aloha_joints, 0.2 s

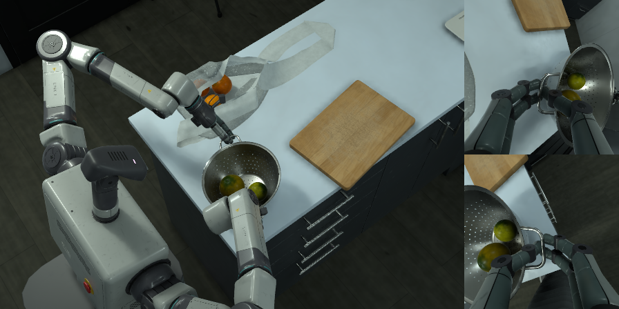R joints -2 134 35 139 -81 53 11, 427 -168 127, 49 6 -87, -35 -90 -26, 0, tips 0 -5 143, 12 8 145, -12 4 144. L joints -44 116 64 137 96 -42 150, 531 100 129, 31 -58 -75, -32 -81 50, 0, tips 0 5 143, 12 -8 146, -12 -5 145. Torso joints 178. Camera -11 -750 1722, 28 43 -86, 80 -59 -4
[-0.770, 2.028, 1.114, 2.397, 1.671, -0.728, 2.611, 0.00, 0.000, 0.005, 0.143, 0.012, -0.008, 0.146, -0.012, -0.005, 0.145, -0.037, 2.332, 0.604, 2.432, -1.418, 0.927, 0.188, 0.00, 0.000, -0.005, 0.143, 0.012, 0.008, 0.145, -0.012, 0.004, 0.144, 0.178]

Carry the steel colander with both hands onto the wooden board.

[-0.747, 2.029, 1.133, 2.389, 1.715, -0.749, 2.598, 0.00, 0.000, 0.001, 0.142, 0.012, -0.003, 0.144, -0.012, -0.002, 0.144, -0.013, 2.315, 0.617, 2.421, -1.375, 0.956, 0.150, 0.00, 0.000, 0.002, 0.139, 0.012, -0.001, 0.142, -0.012, 0.001, 0.143, 0.178]
